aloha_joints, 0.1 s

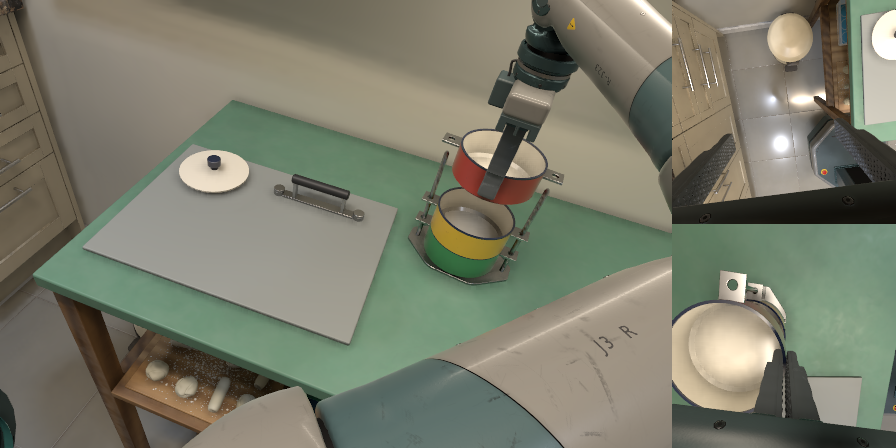R joints 103 52 -92 82 -84 100 -51, 660 -415 201, 0 -1 -100, -99 14 0, 4. L joints 135 52 -119 89 116 -98 33, 587 403 330, 0 0 -100, 0 -100 0, 128. Torso joints 622. Base. Camera 82 -320 584, 72 15 -68, 31 -94 13
[2.350, 0.900, -2.078, 1.556, 2.026, -1.711, 0.568, 1.00, 1.797, 0.902, -1.598, 1.431, -1.459, 1.739, -0.897, 0.03, 0.622, 0.000, 0.000, 0.000]

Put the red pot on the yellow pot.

[2.350, 0.900, -2.078, 1.557, 2.026, -1.711, 0.568, 1.00, 1.760, 0.915, -1.602, 1.457, -1.478, 1.698, -0.887, 0.00, 0.622, 0.000, 0.000, 0.000]
